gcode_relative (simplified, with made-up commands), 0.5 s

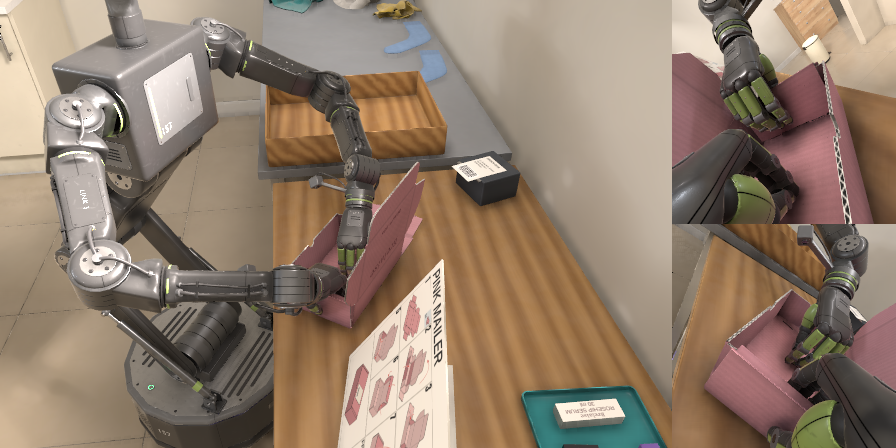R 498 -164 812, 1 15 -99, 1 99 15, 17, tips 14 33 124, 21 65 125, 4 64 125, -13 63 121, -27 63 110. L 503 -38 796, 5 -22 -97, -24 94 -23, 0, tips 14 -47 121, 21 -51 125, 5 -47 123, -12 -51 122, -27 -53 109. Base. Camera 855 -857 1639, -33 71 -62, 92 39 -3

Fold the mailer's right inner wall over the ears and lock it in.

T1 G91 G1 X0.2 Y4.9 Z-1.9 A-9.6 B0.6 C-1.5 S15.5
T1 M100 (thumb) -3.1 -34.8 15.0
T1 M100 (index) 0.9 21.7 9.0
T1 M100 (middle) -0.6 12.5 5.5
T1 M100 (ring) -1.0 3.3 0.7
T1 M100 (little) 0.1 1.0 0.0
T2 G91 G1 X-0.1 Y-0.4 Z0.1
T2 M100 (thumb) 0.2 -1.1 0.2
